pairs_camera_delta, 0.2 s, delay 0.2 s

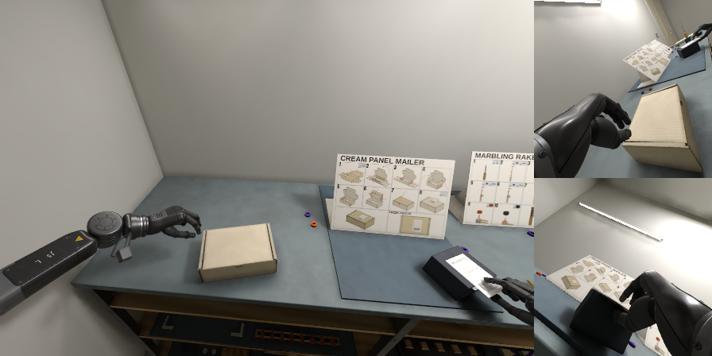R 613 298 561, -29 -16 94, -14 -97 -20, 8, tips 15 30 124, 15 63 125, 6 44 74, -10 41 66, -22 39 60. L -227 169 638, 46 57 68, -68 72 -14, 5, tips 15 -37 125, 24 -56 126, 6 -57 125, -10 -40 66, -22 -39 59. Base. Head 0 35. Camera 650, 0 -82 -57

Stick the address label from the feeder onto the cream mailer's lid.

R: position x=+0 y=+0 z=+0 rotation rx=+0.0 ry=+0.0 rz=+0.0 grip=-7 thumb thumb_x=+0 thumb_y=+5 thumb_z=+0 index index_x=+0 index_y=-4 index_z=+0 middle middle_x=+0 middle_y=+0 middle_z=+0 little little_x=+0 little_y=+0 little_z=-1 | L: position x=+0 y=+0 z=+0 grip=+1 index index_x=+0 index_y=+0 index_z=+0 middle middle_x=+0 middle_y=+0 middle_z=+0 ring ring_x=+0 ring_y=+0 ring_z=+0 little little_x=+0 little_y=+0 little_z=+0 | base forward=+0 left=+0 turn_left=+0.0
